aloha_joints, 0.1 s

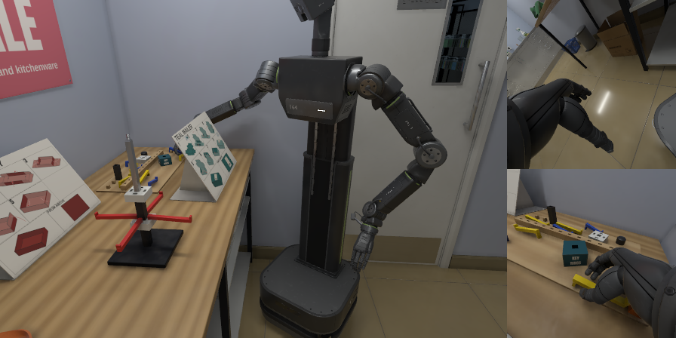R joints 126 137 -133 70 118 -33 -19, 189 -684 841, 44 30 -84, 57 -82 0, 23, tips 12 21 105, 20 57 105, 5 57 105, -8 34 56, -18 33 50. L joints -14 47 -67 83 -58 -40 123, 170 268 588, 0 0 -100, -100 0 0, 81, tips 13 10 103, 18 -89 104, 3 -90 105, -11 -90 102, -24 -88 86. Torso joints 786. Base. Camera 1162 515 1386, -74 -55 -39, -59 80 -2
[-0.247, 0.813, -1.175, 1.444, -1.015, -0.692, 2.142, 1.00, 0.013, 0.010, 0.103, 0.018, -0.089, 0.104, 0.003, -0.090, 0.105, -0.011, -0.090, 0.102, -0.024, -0.088, 0.086, 2.191, 2.387, -2.328, 1.219, 2.059, -0.579, -0.337, 0.29, 0.012, 0.021, 0.105, 0.020, 0.057, 0.105, 0.005, 0.057, 0.105, -0.008, 0.034, 0.056, -0.018, 0.033, 0.050, 0.786, 0.000, 0.000, 0.000]

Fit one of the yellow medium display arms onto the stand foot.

[-0.247, 0.812, -1.175, 1.443, -1.016, -0.691, 2.143, 1.00, 0.013, 0.010, 0.103, 0.018, -0.089, 0.104, 0.003, -0.089, 0.105, -0.011, -0.090, 0.102, -0.024, -0.088, 0.086, 2.207, 2.388, -2.339, 1.206, 2.055, -0.578, -0.349, 0.29, 0.012, 0.022, 0.105, 0.020, 0.057, 0.106, 0.005, 0.058, 0.105, -0.008, 0.034, 0.056, -0.018, 0.033, 0.050, 0.786, 0.000, 0.000, 0.000]
